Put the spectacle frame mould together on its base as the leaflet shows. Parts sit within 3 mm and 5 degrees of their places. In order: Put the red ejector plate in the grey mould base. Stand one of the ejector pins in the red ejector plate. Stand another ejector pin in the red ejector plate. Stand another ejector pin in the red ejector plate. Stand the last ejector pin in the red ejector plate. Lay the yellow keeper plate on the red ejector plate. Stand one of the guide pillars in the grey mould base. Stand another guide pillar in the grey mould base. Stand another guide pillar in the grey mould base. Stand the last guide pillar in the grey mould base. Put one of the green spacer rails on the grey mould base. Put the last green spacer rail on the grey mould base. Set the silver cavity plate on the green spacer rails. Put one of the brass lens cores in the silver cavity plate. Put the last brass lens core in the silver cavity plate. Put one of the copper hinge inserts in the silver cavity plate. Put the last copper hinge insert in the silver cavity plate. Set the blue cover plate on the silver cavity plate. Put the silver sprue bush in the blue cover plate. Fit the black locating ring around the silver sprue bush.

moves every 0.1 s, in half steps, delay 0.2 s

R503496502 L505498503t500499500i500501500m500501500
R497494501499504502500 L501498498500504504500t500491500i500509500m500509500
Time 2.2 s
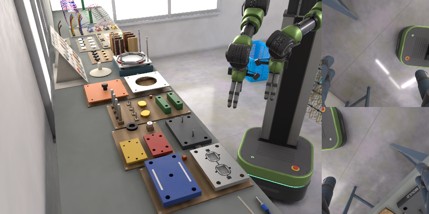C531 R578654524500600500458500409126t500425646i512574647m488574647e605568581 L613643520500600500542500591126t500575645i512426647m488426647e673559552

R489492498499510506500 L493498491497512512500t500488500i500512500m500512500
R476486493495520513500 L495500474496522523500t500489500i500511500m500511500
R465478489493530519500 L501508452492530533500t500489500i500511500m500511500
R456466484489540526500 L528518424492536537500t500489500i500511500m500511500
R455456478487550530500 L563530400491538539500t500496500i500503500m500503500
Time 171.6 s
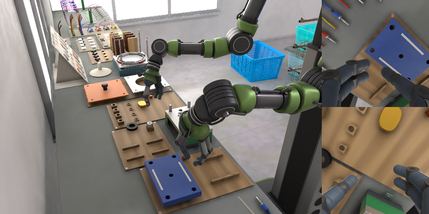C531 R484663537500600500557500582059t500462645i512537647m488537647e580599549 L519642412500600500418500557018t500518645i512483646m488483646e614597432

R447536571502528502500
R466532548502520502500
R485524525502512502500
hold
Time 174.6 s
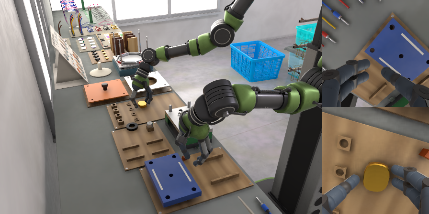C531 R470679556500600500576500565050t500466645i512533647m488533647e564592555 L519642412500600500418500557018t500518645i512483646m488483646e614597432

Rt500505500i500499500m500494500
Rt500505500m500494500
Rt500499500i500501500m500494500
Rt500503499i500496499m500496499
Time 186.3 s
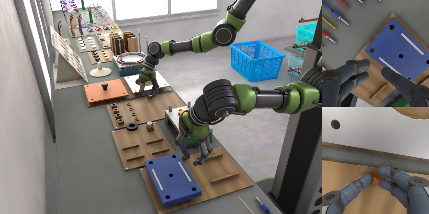C531 R479678577506600500581495558009t500486645i512512646m488513647e568593561 L519642412500600500418500557018t500518645i512483646m488483646e614597432

Ri500496500
Ri500496500
Rt500502500i500500499m500499500
Rt500505498i500498499m500496499
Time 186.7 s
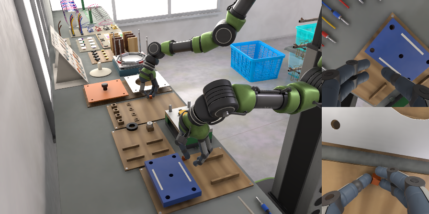C531 R479678577506600500581495558008t500485646i512508646m488513646e568593561 L519642412500600500418500557018t500518645i512483646m488483646e614597432

Rt500507497i500497498m500495498
Ri500497499
Rm500494498
Rt500503499
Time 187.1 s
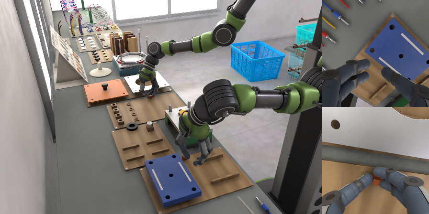C531 R479678577506600500581495558004t500487645i512505645m488513646e568593561 L519642412500600500418500557018t500518645i512483646m488483646e614597432

hold
hold
R504486499
R507472493502498500500
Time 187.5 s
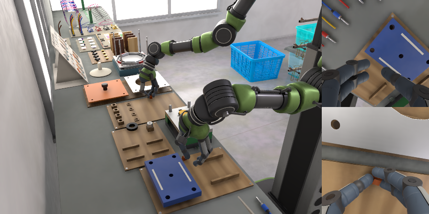C531 R479678577506600500581495558003t500488644i512503645m488513646e568593561 L519642412500600500418500557018t500518645i512483646m488483646e614597432

R515456478502496498500
R526448460502494498500
R540444435500492498500
R554448413500490498500
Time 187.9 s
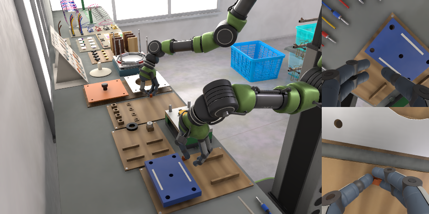C531 R480675576506600501581494559003t500488644i512503645m488513646e570595560 L519642412500600500418500557018t500518645i512483646m488483646e614597432

R567452393500488498500
R573456382500486498500
R578458377501484496500
R578460375501484496500
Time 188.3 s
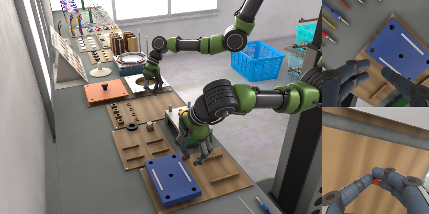C531 R487667564507600502578493563003t500488644i512503645m488513646e580599554 L519642412500600500418500557018t500518645i512483646m488483646e614597432

R578462375503484496500
R578462377500486498500
R575464381500486498500
R572470386500488498500
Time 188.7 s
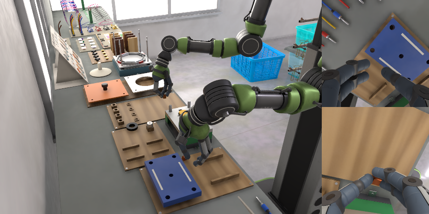C531 R499661544508600504572491569003t500488644i512503645m488513646e593602549 L519642412500600500418500557018t500518645i512483646m488483646e614597432

R563482401500488498500
R554498417
R536514444500494498500
R523526466500496498500
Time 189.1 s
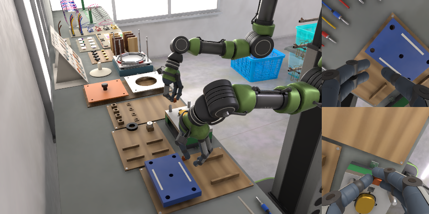C531 R509656528509599505567490573003t500488644i512503645m488513646e603603547 L519642412500600500418500557018t500518645i512483646m488483646e614597432

R511522484
R506514493498498500500
Rm500493497
hold
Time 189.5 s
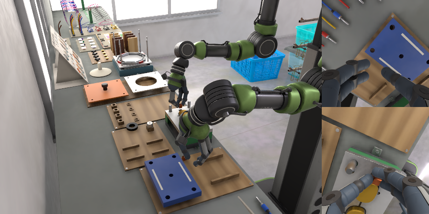C531 R515659519510599506564489576003t500488644i512503645m488513646e605603547 L519642412500600500418500557018t500518645i512483646m488483646e614597432

hold
hold
hold
R502498502
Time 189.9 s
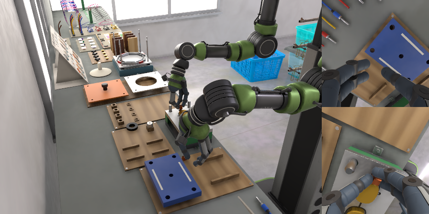C531 R515660518510599506564490576003t500488644i512503645m488512646e605603547 L519642412500600500418500557018t500518645i512483646m488483646e614597432

hold
hold
R502498502
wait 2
R502500500
R502504500498500502500
R502508500495500503500
R504510501
R504510501
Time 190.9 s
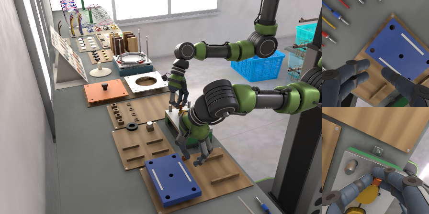C531 R515660519509599505564490576003t500488644i512503645m488512646e605603547 L519642412500600500418500557018t500518645i512483646m488483646e614597432

R504510501
R502508500
hold
hold
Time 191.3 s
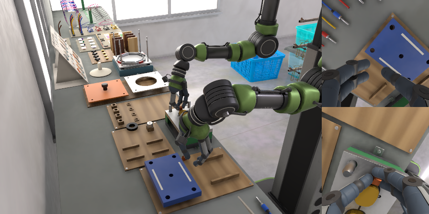C531 R515662519508600504564492576003t500488644i512503645m488512646e606603548 L519642412500600500418500557018t500518645i512483646m488483646e614597432

hold
hold
Rt500501500m500496499 L503500505494508501500
Rt500501500m500499500 L502504511487518503500
Rt500499500i500502500m500502500 L502508519476534505500
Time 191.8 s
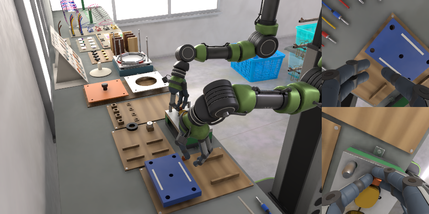C531 R515662518508600504564492576003t500488644i512503645m488512646e606603548 L519642412500600500418500557018t500518645i512483646m488483646e614597432

Rt500498500i500503500m500503500 L503514527468548506500
L504516531460560504500
R502496500t500498500 L503518535456568503500
R502488500i500502501m500499500 L503518535457574499500
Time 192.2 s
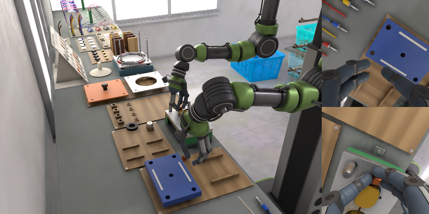C531 R515662518508600504564492576007t500486645i512505644m488515646e606603548 L519644415497599488430506571018t500518645i512483646m488483646e615598434

R502474500t500499500i500506501 L503520535458578496500
R495458503500496502500i500507501m500499500 L501518533461580492500
R488446508500492502500i500507501 L501518533463580490500
R472442517498488502500m500501500 L501518533466580487500
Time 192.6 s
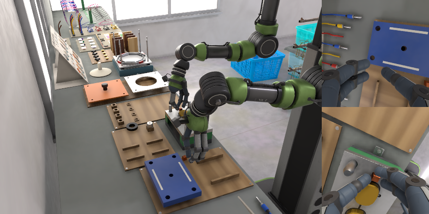C531 R515660519508600504564492577010t500484645i512509645m488515646e606603548 L519647419488594468463526589018t500518645i512483646m488483646e617599438

R456444526498484502500t500499501 L503518533468582485500
R438450536497480504500 L504518531471582484500
R421458545497476504500 L502518531473582482500
R403464554497472505500 L502518531475584483500
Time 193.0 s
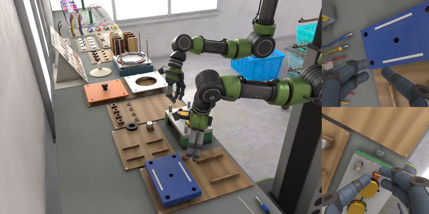C531 R510652521507600503559493581014t500484645i512514646m488515646e603603547 L519650424477588458506544589018t500518645i512483646m488483646e617599441

R387470563497470505500 L502520531477584481500
R378474567497468505500 L504520531479584483500
R375476571497466505500 L503520533479584483500
R382476568497468505500 L503520533480586486500
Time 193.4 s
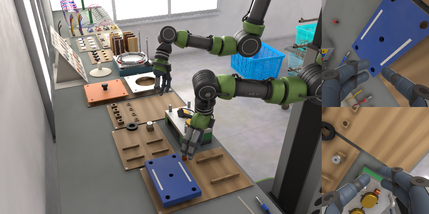C531 R495647530504600502546496589014t500483646i512514646m488515646e589601547 L519653429466585459548553570018t500518645i512483646m488483646e616598443

R391478564497472505500 L503520533482586488500
R414482550497478504500 L506520532484588491500
R438486536497484504500 L506522532483588492500
R465490521 L506522532483588492500
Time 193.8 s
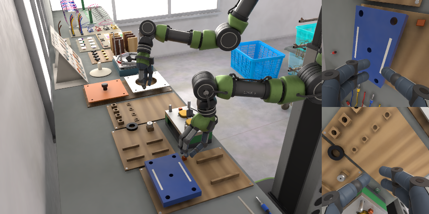C531 R477644539502600501532499595014t500483646i512514646m488515646e569595550 L519656434456584467574554539018t500518645i512483646m488483646e617599444

L504522531483588494500
R496496501 L504520531483586494500
L502520531483586494500
L502520531481586492500
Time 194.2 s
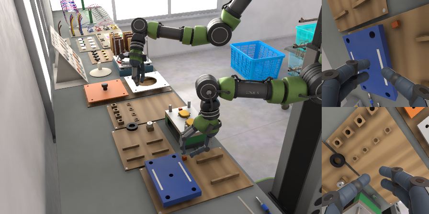C531 R469642544501600500526500597014t500483646i512514646m488515646e560590553 L519659439447583483585553495018t500518645i512483646m488483646e620600445

R502498498 L502520529479586492500
L500520531478586487500
L500520531477586485500
L500520533475584481500
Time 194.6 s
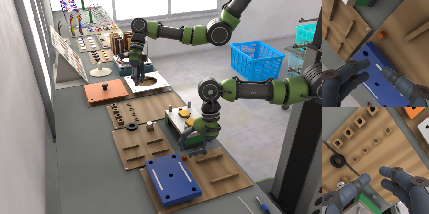C531 R469642544500600500525500597014t500483646i512514646m488515646e559590553 L519663445446584500574547452018t500518645i512483646m488483646e621600446

L500520531474582476500
L498520530473580470500
L496520528475576464500
L497522526475568460500
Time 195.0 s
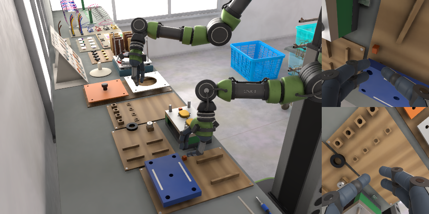C531 R469642544500600500525500597014t500483646i512514646m488515646e559590553 L518667451460591512543530415018t500518645i512483646m488483646e619599447

L498522520478558457500
L499518514481544462500
L500514508486532469500
L502508502492518480500
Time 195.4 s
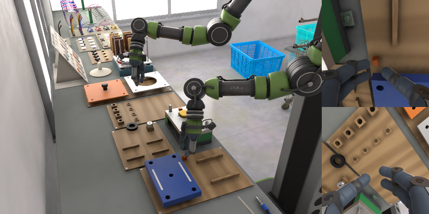C531 R469642544500600500525500597014t500483646i512514646m488515646e559590553 L518670454482598510516513402018t500518645i512483646m488483646e609596451

hold
hold
hold
hold
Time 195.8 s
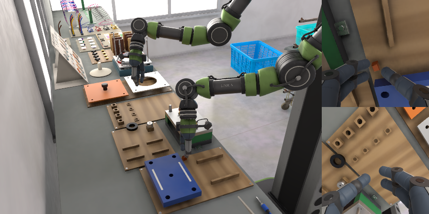C531 R469642544500600500525500597014t500483646i512514646m488515646e560590553 L518673455497600506503506400018t500518645i512483646m488483646e601592453

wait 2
L502502500500504502500
L502508498500508502500
L502516498500512502500
L502522498500512502500
L504526499500510500500
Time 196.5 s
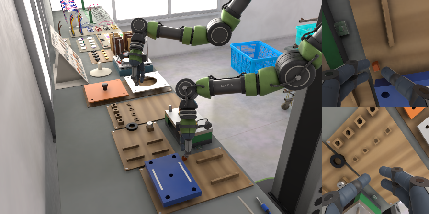C531 R469642544500600500525500597014t500483646i512514646m488515646e560590553 L518673455497600505502506400018t500518645i512483646m488483646e601592453

L502526500
L502518498
L502510498
hold
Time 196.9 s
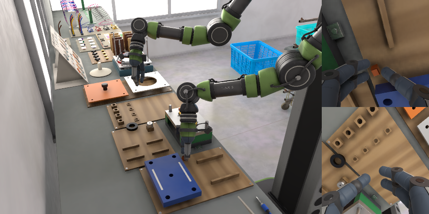C531 R469642544500600500525500597014t500483646i512514646m488515646e560590553 L518677455497600506496505400018t500518645i512483646m488483646e601591453

hold
hold
Lt500496500i500503500m500503500
Li500504500m500504500
Lt500495500i500504500
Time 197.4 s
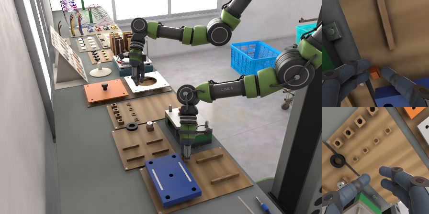C531 R469642544500600500525500597014t500483646i512514646m488515646e560590553 L518678455497600506496505400018t500518645i512483646m488483646e600591453

Lt500495500i500504500m500504500
Lt500495500i500504500m500504500
Lt500495500i500504500m500504500
Lt500501500i500504500m500499500
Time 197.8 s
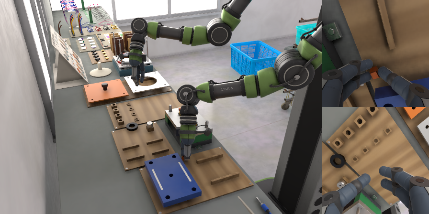C531 R469642544500600500525500597014t500483646i512514646m488515646e560590553 L518678455497600506496505400008t500512645i512488646m488487646e600591453

Li500504500
Li500505500
Lt500498500i500500499m500501500
Lt500494498i500501499m500504499
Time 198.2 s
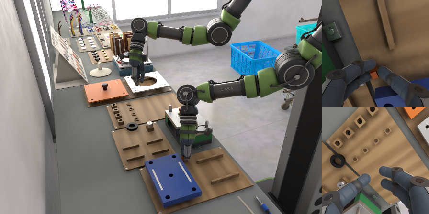C531 R469642544500600500525500597014t500483646i512514646m488515646e560590553 L518678455497600506496505400006t500513646i512492646m488486647e600591453

Lt500492497i500502498m500506498
hold
Lt500495498m500507498
hold
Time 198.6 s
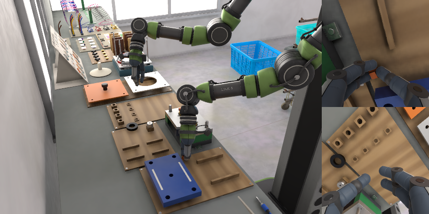C531 R469642544500600500525500597014t500483646i512514646m488515646e560590553 L518678455497600506496505400001t500509645i512495645m488487647e600591453

Li500501500
hold
hold
L502486498500498502500
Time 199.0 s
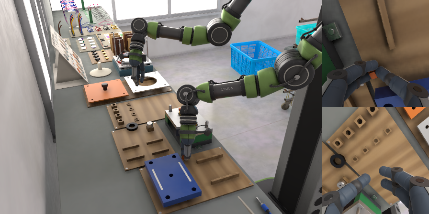C531 R469642544500600500525500597014t500483646i512514646m488515646e560590553 L518678455497600506496505400001t500509645i512496644m488487647e600591453

L505474495502494502500
L515462485502488502500
L530458471504482503500
L548466453505474503500
L564478435505466505500
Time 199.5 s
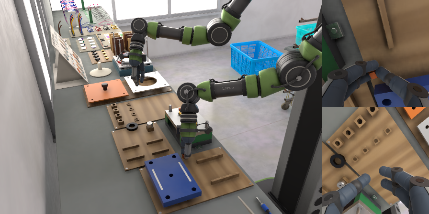C531 R469642544500600500525500597014t500483646i512514646m488515646e560590553 L519676455496600506498506400000t500509645i512496644m488487647e602592453

L572496429505464505500
L569510430505466505500
L556526446505470503500
L541536461505476503500
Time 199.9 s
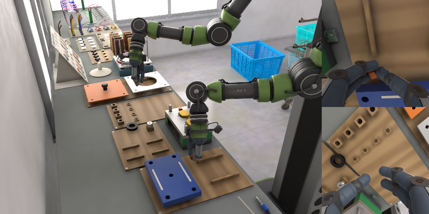C531 R469642544500600500525500597014t500483646i512514646m488515646e560590553 L527671446493599508514509401000t500509645i512496644m488487647e613597448

L523536478502484500500t500497499m500508497
L513530488500490500500
hold
L502508498
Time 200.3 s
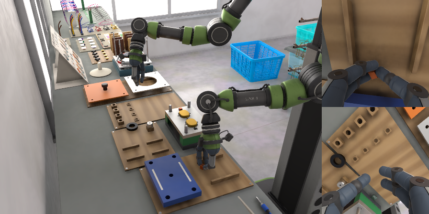C531 R469642544500600500525500597014t500483646i512514646m488515646e559590553 L533675440490599509527512404000t500509645i512496644m488487647e619599446

hold
hold
hold
Lt500497499m500506498
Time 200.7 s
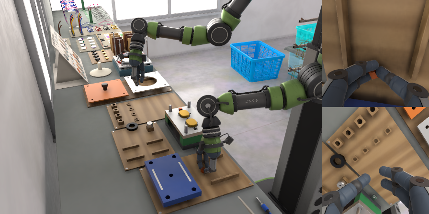C531 R469642544500600500525500597014t500483646i512514646m488515646e559590553 L534679439490599508530511405001t500509645i512496644m488487647e618599446

L502498498502502500500t500499500m500502499
Lt500501500i500499500m500499500
Lt500502500i500497500m500498500
L502500500500500500500t500504500i500496500m500497500
L502498500t500505500i500495500m500496500
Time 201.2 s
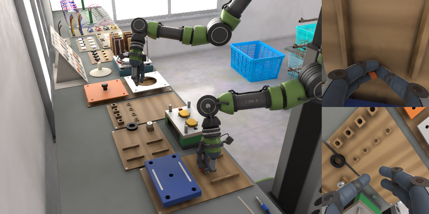C531 R469642544500600500525500597014t500483646i512514646m488515646e559590553 L534679439490599509529512405002t500510645i512496644m488486647e619599446

L502488500t500506500i500491501m500495500
L502478498500502502500i500491502m500499500
L502472498500514502500
L502474498498528500500i500496501
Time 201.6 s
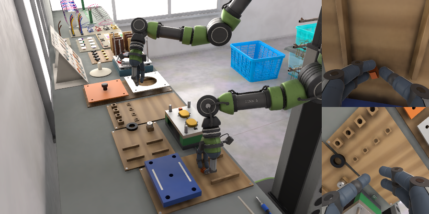C531 R469642544500600500525500597014t500483646i512514646m488515646e559590553 L534679439490599509529512405010t500514645i512492644m488483647e619599446

L502480498498548500500t500501500
L502486498496564499500
L502492498496574499500
L500492498496580501500
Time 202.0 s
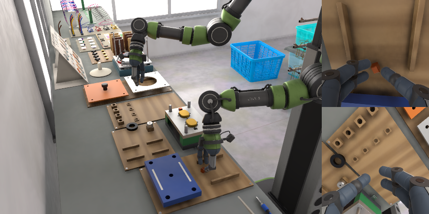C531 R469642544500600500525500597014t500483646i512514646m488515646e559590553 L534674439491599510518511402018t500518645i512484646m488482647e621600446

L500492498496580501500
L501492496494582501500
L498492498494582501500
L498494498494582501500
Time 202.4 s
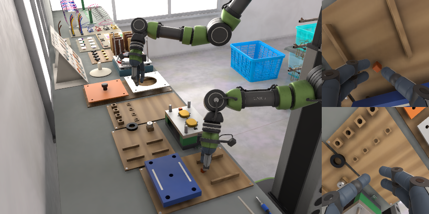C531 R469642544500600500525500597014t500483646i512514646m488515646e559590553 L534673439495599511482509402018t500518645i512483646m488483647e626601445

L497494495496582499500
L497496495496582499500
L497498493496576499500
L497498495496570501500
